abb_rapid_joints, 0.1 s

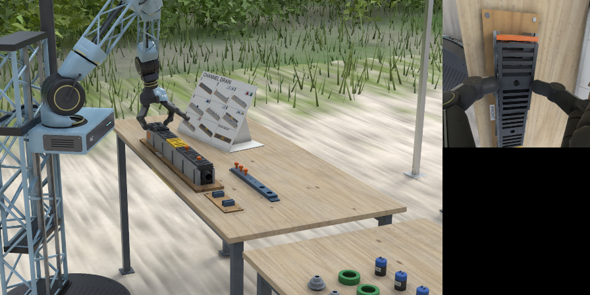R joints -32 36 44 126 -63 32 92, 280 511 93, 12 12 -99, 84 51 17, 48, tips 0 -38 163, 30 122 158, 0 33 163, -30 123 159. Torso joints 503. Base. Camera 990 -2410 925, -14 94 -30, 99 15 0
MoveAbsJ [-32.2,36.3,43.6,126.0,-62.6,31.8,92.4], vmax, fine, tool0;
g_MoveTo 47.8;
Set_thumb [0.0,-38.1,163.1];
Set_index [30.3,122.3,158.4];
Set_middle [0.0,33.1,162.5];
Set_ring [-30.3,122.6,158.8];
Set_torso [502.8];
Set_base [0.0,0.0,0.0];

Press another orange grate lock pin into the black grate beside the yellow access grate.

MoveAbsJ [-32.2,35.9,43.5,126.3,-62.8,31.2,93.1], vmax, fine, tool0;
g_MoveTo 46.6;
Set_thumb [0.0,-37.7,165.6];
Set_index [30.3,124.3,157.4];
Set_middle [0.0,32.9,172.4];
Set_ring [-30.3,124.2,157.3];
